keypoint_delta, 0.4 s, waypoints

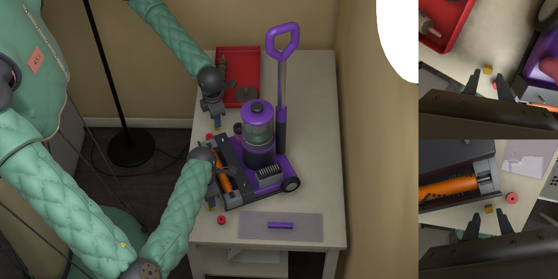R -133 1592 1018, 3 100 1, 34 0 -94, 36. L -113 1602 1355, 0 100 0, 34 0 -94, 36. Base. Camera 1652, -7 78 62, 100 8 0

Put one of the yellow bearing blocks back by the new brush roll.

R502509500492501496492500496 L499500500 B500500500
